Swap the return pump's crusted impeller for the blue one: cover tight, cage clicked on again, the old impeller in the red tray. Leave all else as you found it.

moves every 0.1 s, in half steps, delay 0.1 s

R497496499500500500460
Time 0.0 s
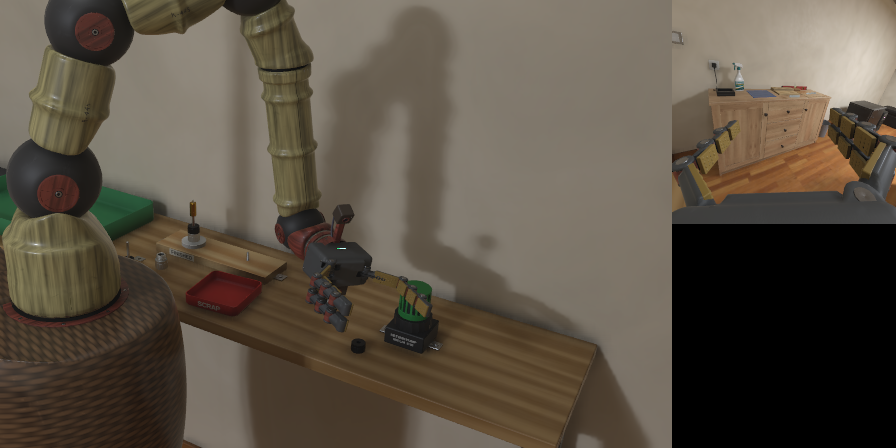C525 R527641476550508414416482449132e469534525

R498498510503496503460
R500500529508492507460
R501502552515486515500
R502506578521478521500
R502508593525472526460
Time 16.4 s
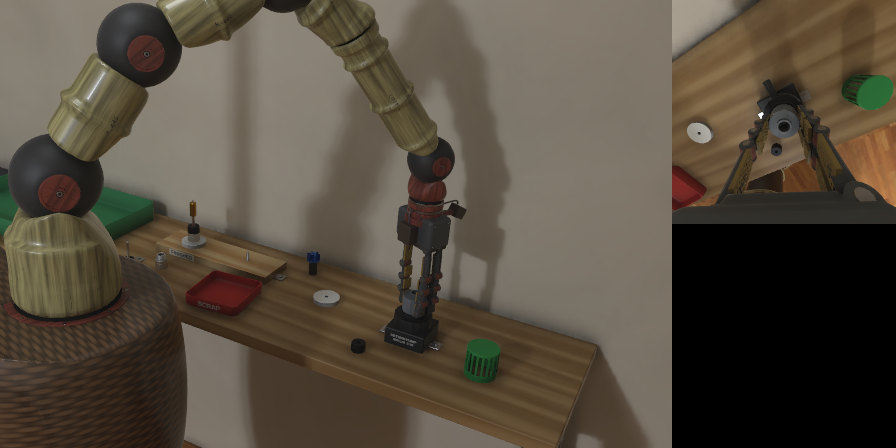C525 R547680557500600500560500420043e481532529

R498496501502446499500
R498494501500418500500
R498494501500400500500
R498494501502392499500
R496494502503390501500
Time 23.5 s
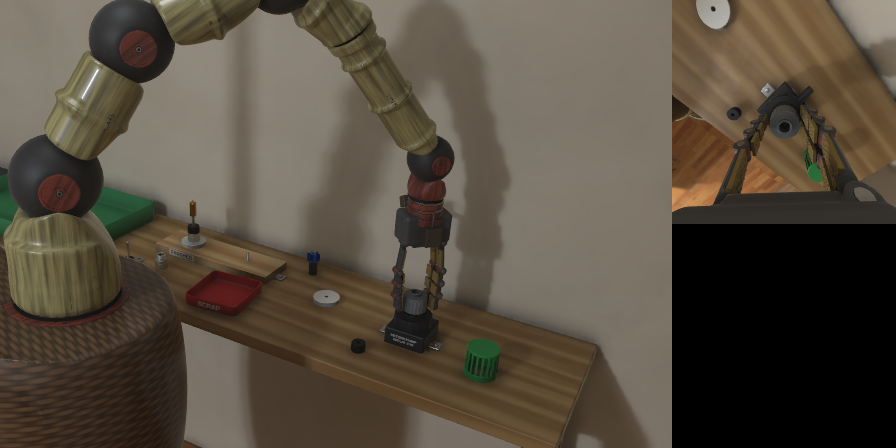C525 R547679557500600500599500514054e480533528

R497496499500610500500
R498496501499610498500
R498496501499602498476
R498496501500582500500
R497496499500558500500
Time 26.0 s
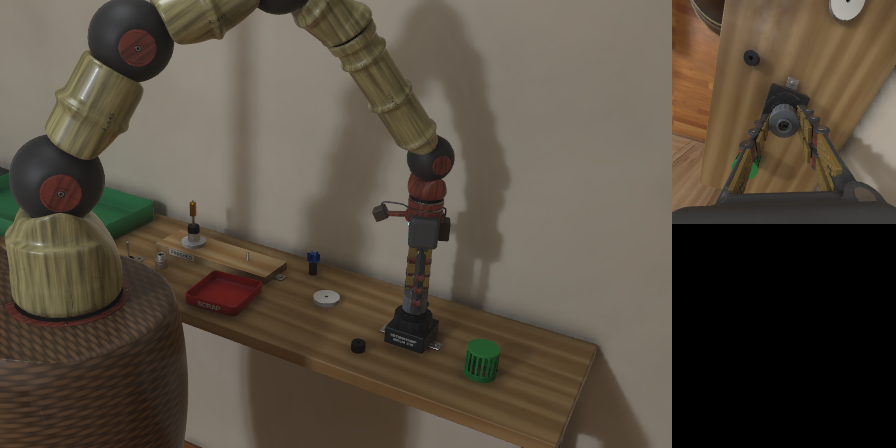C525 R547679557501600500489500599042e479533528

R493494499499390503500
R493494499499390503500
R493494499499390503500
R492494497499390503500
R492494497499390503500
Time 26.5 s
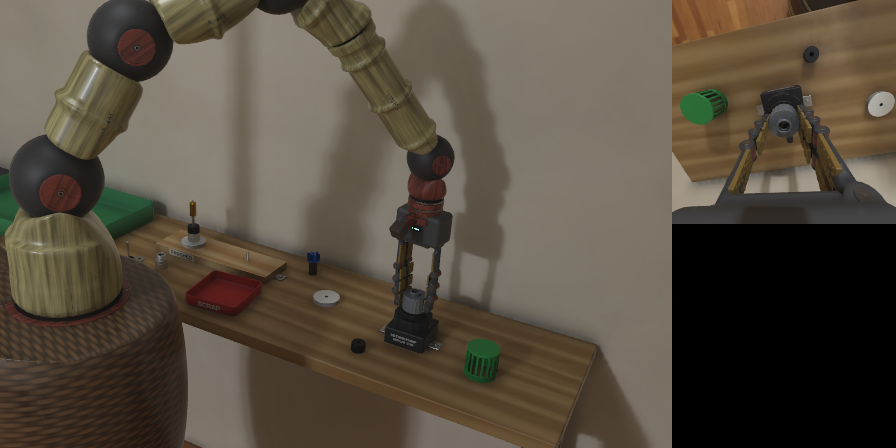C525 R547679558501600500409501542042e479533528

R494494496498392501500
R494494496498392501500
R494494496498390501500
R496494495498390501500
R496494495498390501500
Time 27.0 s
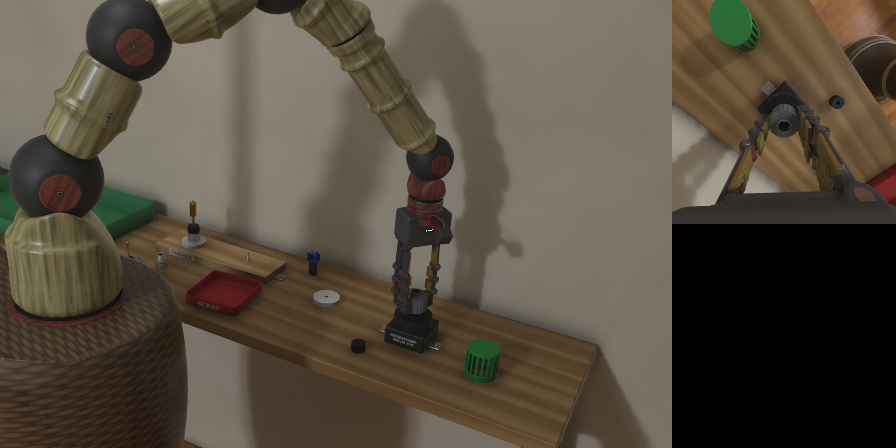C525 R547679558500600501417501444042e479533528

R497494497498390501500
R497494497498390501500
R497494497498394501500
R498494496498412501500
R498494496500434500500
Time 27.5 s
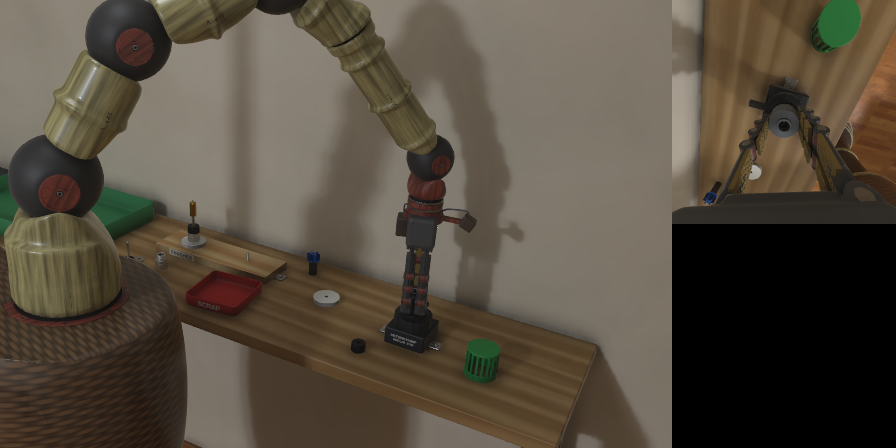C525 R547679557500600501499501400042e479533528

R499494498500462500500
Re510498508
hold
hold
R497494499499500498511
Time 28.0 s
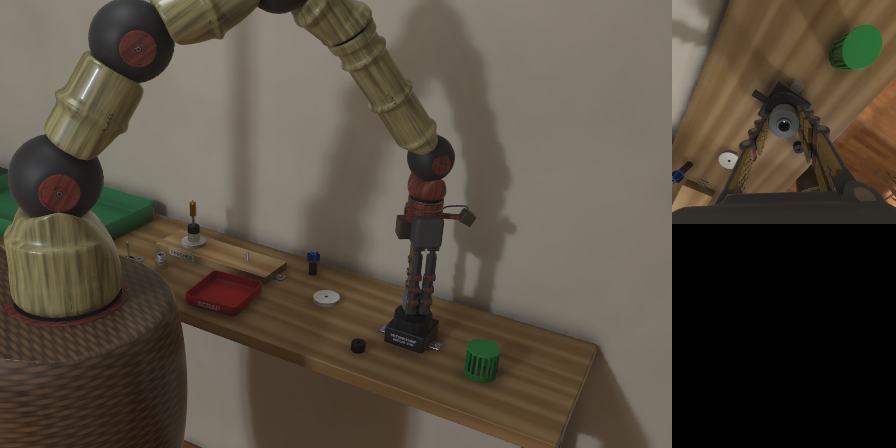C525 R547679557500600501515501401042e479533528

hold
hold
R497496499
hold
hold
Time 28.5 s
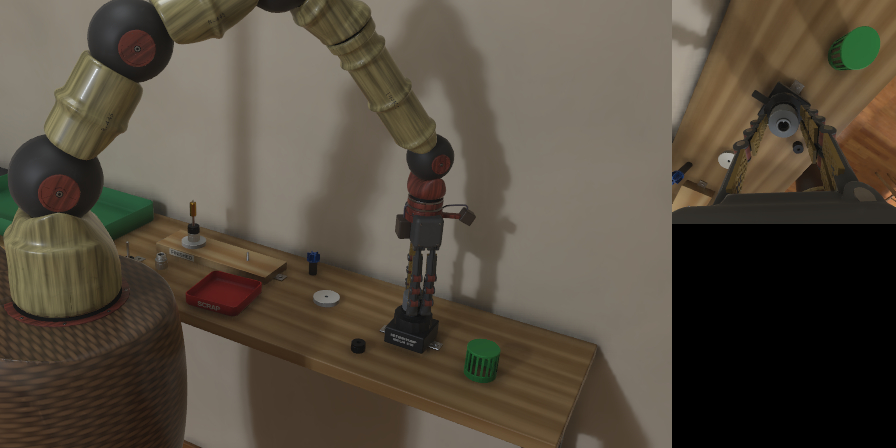C525 R547678557500600500515500401054e479533528

hold
hold
R497498499500504500500
R497498499500520500500
R497498499500540500500
R498496501500562500500
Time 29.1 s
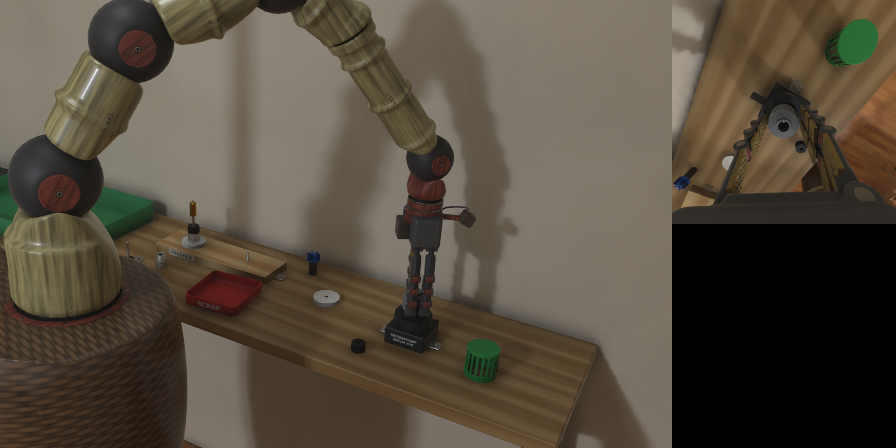C525 R547679557500600500500500400054e479533528

R498496501500578500500
R497496499500584500500
R497496499500586500500
R497496499500586500500
R498496501500582500476
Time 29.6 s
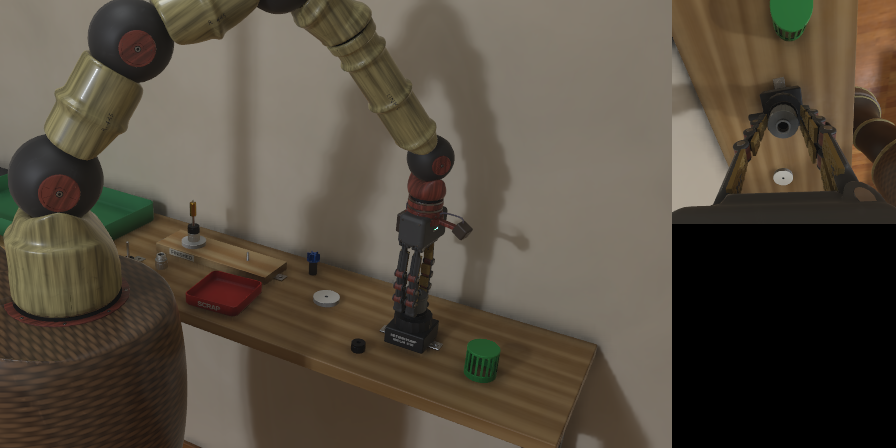C525 R547679557500600500430500428054e479533528

R498496501500570500500
R497496499498552501500
R497496499497528499500
hold
R495498498500500500500
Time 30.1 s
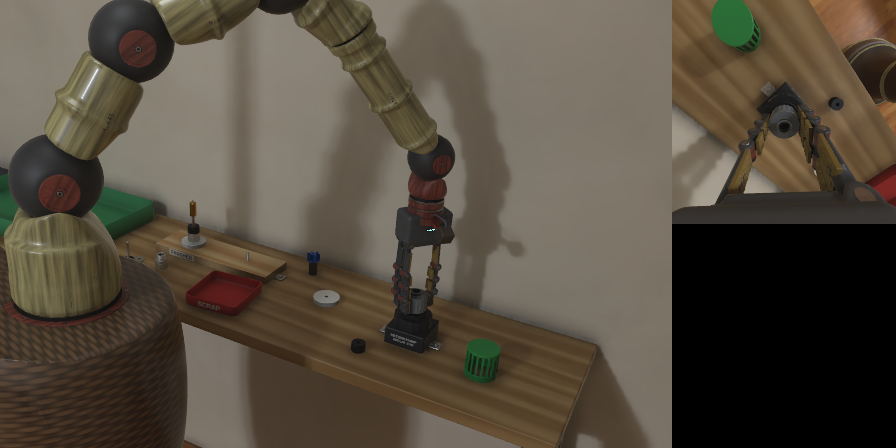C525 R547679557500600499408500461043e479533528

hold
hold
hold
R495496498500480500500
R495496498500458500500
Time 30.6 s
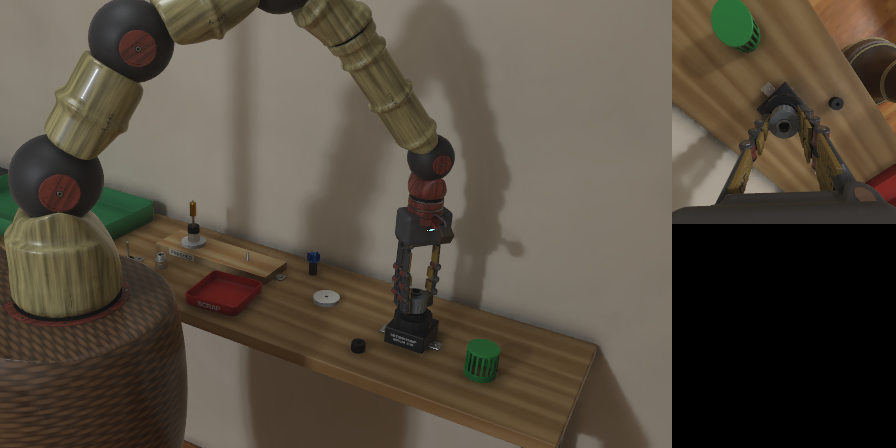C525 R547679557500600500410500456043e479533528

R495496498500436500500
R495496498501420502500
R495496498501412502500
R495494498500410500500
R495494498500410500500
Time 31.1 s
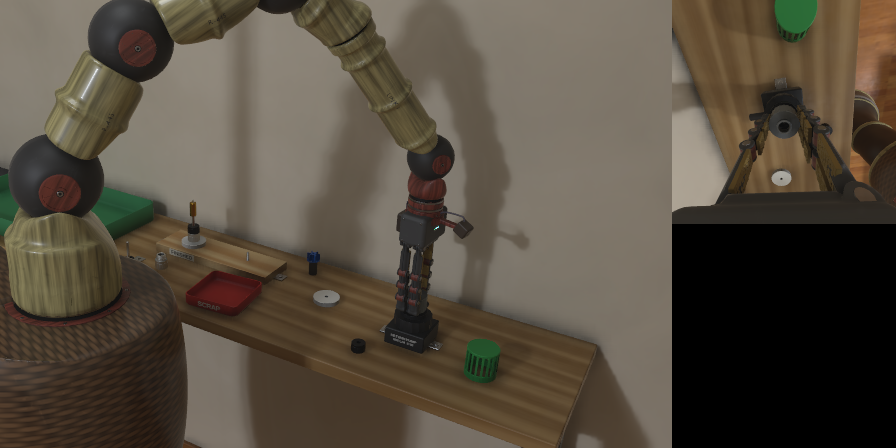C525 R547679557501600500460500408042e479533528

R495494498501414502500
R495490498501428502500
R496486500500446500500
R496490500500470500500
R498494501500488500500
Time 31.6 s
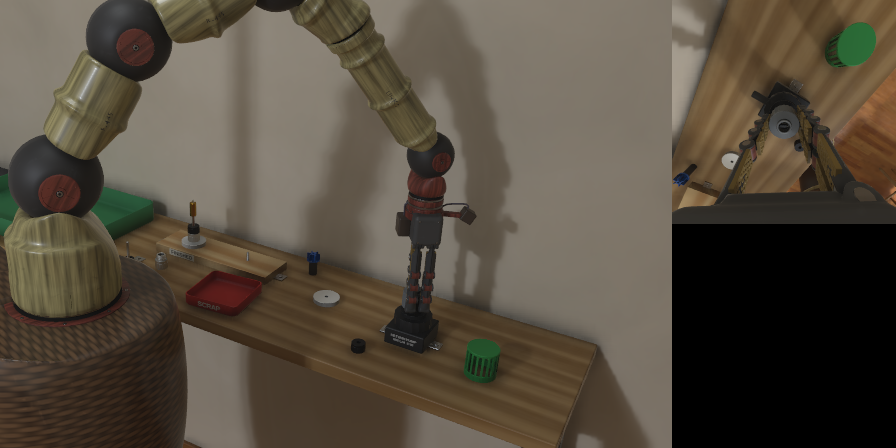C525 R546677557500600500515500401042e478532528

hold
hold
R497474499
R499454492
R502450460500506500500
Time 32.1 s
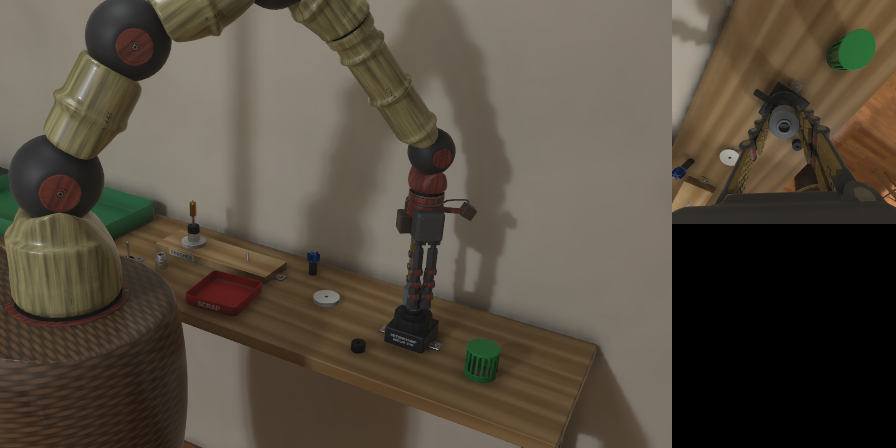C525 R547673557500600500516500401042e477529526

R502464422500510500500
R507486398500512500500
R510510395500514500500
R506548416498516501500
R503576444498516501500
